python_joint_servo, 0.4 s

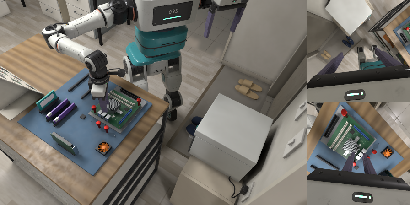R joints 69 77 -59 106 -91 101 -39, 403 -420 103, 0 1 -100, 91 -40 0, 32. L joints 129 36 -86 103 128 -107 74, 346 136 327, 0 0 -100, 0 -100 0, 128. Torso joints 356. Base. Camera 1029 -497 903, -56 28 -78, 38 92 6
right.servo_j([1.212, 1.352, -1.029, 1.852, -1.583, 1.766, -0.676])
right.gripper.move(0.032)
left.servo_j([2.246, 0.620, -1.503, 1.798, 2.234, -1.865, 1.298])
left.gripper.move(0.128)
torso.move(0.356)
base.move(0.000, 0.000, 0.000)

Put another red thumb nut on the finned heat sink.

right.servo_j([1.280, 1.306, -1.095, 1.687, -1.626, 1.771, -1.312])
left.servo_j([2.247, 0.619, -1.503, 1.795, 2.235, -1.866, 1.298])
